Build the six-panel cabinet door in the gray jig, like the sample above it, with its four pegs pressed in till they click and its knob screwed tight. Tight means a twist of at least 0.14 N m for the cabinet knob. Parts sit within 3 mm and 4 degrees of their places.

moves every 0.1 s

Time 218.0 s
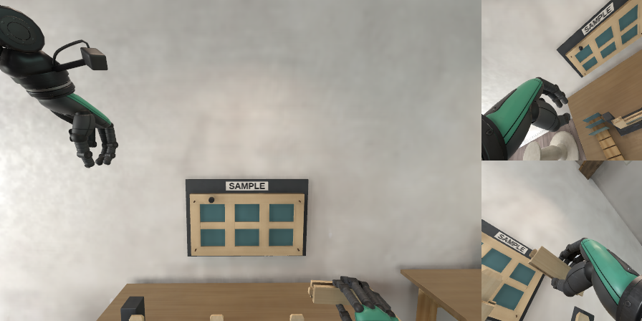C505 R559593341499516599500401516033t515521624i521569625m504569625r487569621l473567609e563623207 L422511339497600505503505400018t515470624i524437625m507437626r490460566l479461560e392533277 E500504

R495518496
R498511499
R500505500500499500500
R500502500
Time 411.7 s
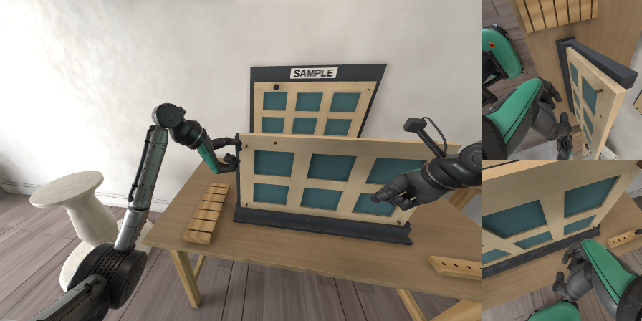C530 R587583330442580513569541560008t518530606i518563608m507543574r490540566l479539560e621570235 L501560354593517532518402501016t518474610i516430614m507457574r490460566l479461560e436591291 E510524

L500499500t499533514i499466511
Lt498530505i500477503
Lt497518499i501488498
hold
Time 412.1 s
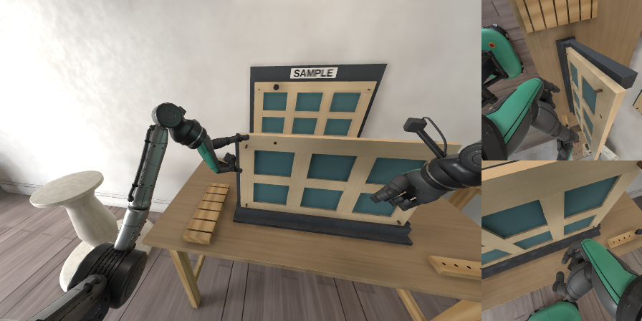C530 R587583330442580513569541560008t518530606i518563608m507543574r490540566l479539560e621570235 L501560354593517532518402501068t516510624i515397625m507457574r490460566l479461560e436591291 E510524

hold
hold
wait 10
L500499501503502502500t500492502i500503501
L499498501508504504500t500486502i500508501
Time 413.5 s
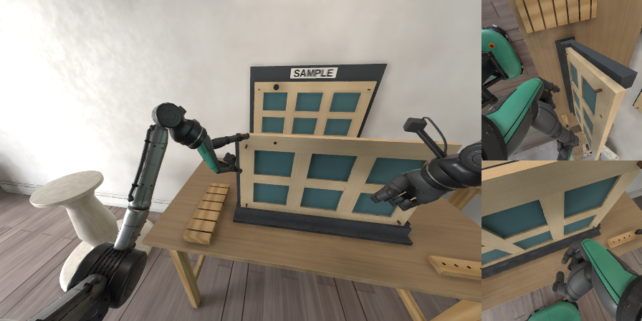C530 R587583330442580513569541560008t518530606i518563608m507543574r490540566l479539560e621570235 L501560354593518531519402499069t515511623i515397625m507457574r490460566l479461560e436590291 E510524

L499497502514508507500t500484501i500512501
L498496504519511510500t500488500i500509500
L498495504522514512500t500490500i500505499
L498495503523515513500t500488500i500507499
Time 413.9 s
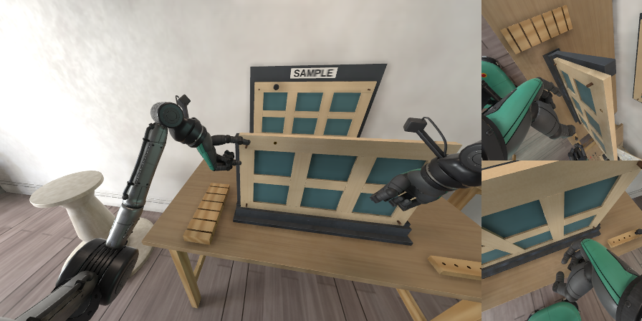C530 R587583330442580513569541560008t518530606i518563608m507543574r490540566l479539560e621570235 L500559355595524521530410469045t515493625i515410626m507457574r490460566l479461560e431588292 E510524

L499496501523516514500t500487500i500510500
L499496500523517515500t500490500i500510500
L499496500523517515500t500491500i500511500
L500496499523517515500t500492500i500512500e483490500
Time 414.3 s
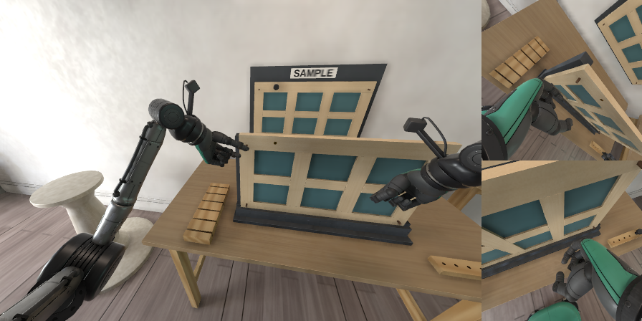C530 R587583330442580513569541560008t518530606i518563608m507543574r490540566l479539560e621570235 L500558355591540509535435433025t515480625i515422626m507457574r490460566l479461560e424585292 E510524

L500497498522518516500t500491500i500513500
L500498497521518516500t500500499i500503499
L500498497521518516500t500494498i500508498m500500499r500500498l500500499
L500499497521518517500t500496500i500505500m500500501r501500500l501500500
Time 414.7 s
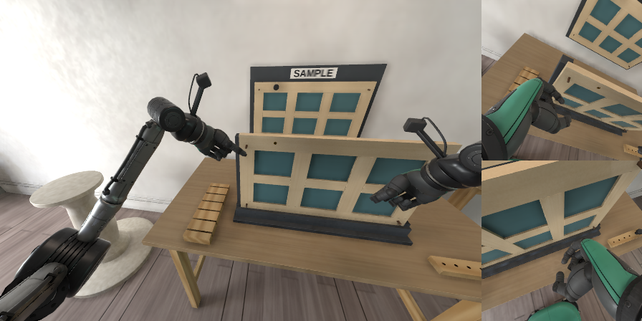C530 R587583330442580513569541560008t518530606i518563608m507543574r490540566l479539560e621570235 L500558354582557502527464411015t515474624i515432625m507457574r490460566l479461560e418581292 E510524

L500499497520518517500t500498500i500503500m499500500r500500499l500500499
L500499497520518517500t501495499i501506499m500500498r500500498l500499498
L499500497520518517500t500502500i499500500m500500501r500500501l500500501
L499501496520518518500t500498500i500503500m500500501r500500501l500500501
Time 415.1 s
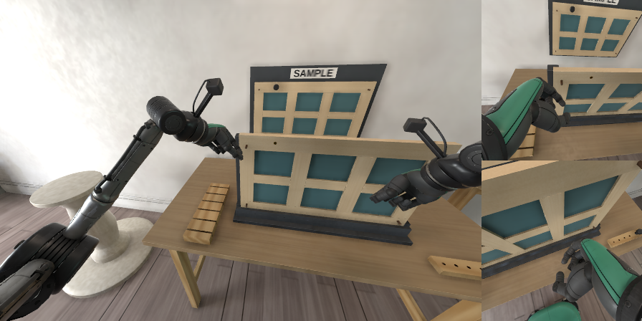C530 R587583330442580513569541560008t518530606i518563608m507543574r490540566l479539560e621570235 L499558353562578503502502400006t516469623i516439625m506457573r490460564l479461558e414577292 E510524

L500501496520518518500t499502501i499498501
L500500497519518518500t500499500i500502500
L499501498519518518500t500500501i500498500
L499501498519518519500
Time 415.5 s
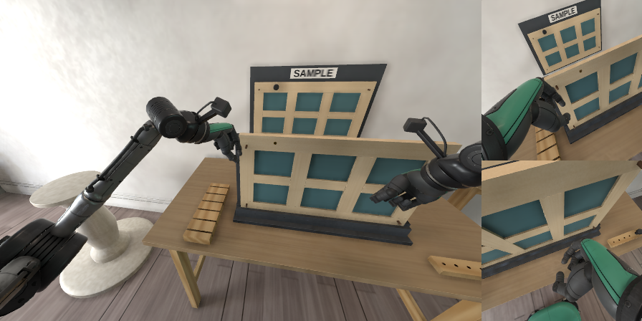C530 R587583330442580513569541560008t518530606i518563608m507543574r490540566l479539560e621570235 L498559352541590514470528409007t515469624i515438625m506457574r490460566l478461559e410574292 E510524

L499501498519518519500
L499501499519517519500
L500502499520517519500
L500501499520517519500
